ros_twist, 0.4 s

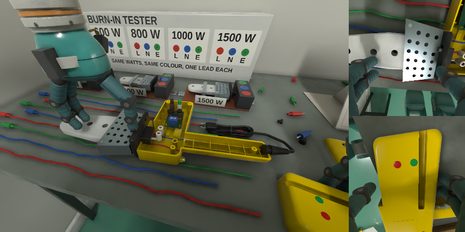R 287 -197 24, 2 1 -100, 98 -21 2, 96, tips 0 -57 145, 12 56 147, -12 56 147. L 342 191 75, 0 -3 -100, 8 -100 3, 90, tips 0 54 146, 12 -53 147, -12 -53 147. Base. Head 14 40. Camera 190 20 244, 75 18 -64, 23 -97 0

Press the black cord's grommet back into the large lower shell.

right_twist: {linear: {x: 0.021, y: 0.001, z: 0.094}, angular: {x: 0.00, y: 0.01, z: -0.17}}
right_gripper: {position: 0.088}
right_thumb: {thumb_x: 0.000, thumb_y: 0.017, thumb_z: 0.001}
right_index: {index_x: 0.000, index_y: -0.014, index_z: 0.000}
right_middle: {middle_x: 0.000, middle_y: -0.011, middle_z: 0.000}
left_twist: {linear: {x: 0.000, y: 0.000, z: 0.000}, angular: {x: 0.00, y: 0.00, z: 0.00}}
left_gripper: {position: 0.093}
left_thumb: {thumb_x: 0.000, thumb_y: 0.000, thumb_z: 0.000}
left_index: {index_x: 0.000, index_y: 0.000, index_z: 0.000}
left_middle: {middle_x: 0.000, middle_y: 0.000, middle_z: 0.000}
cmd_vel: {linear: {x: 0.000, y: 0.000}, angular: {z: 0.000}}
head: {pan: 0.00, tilt: 0.00}
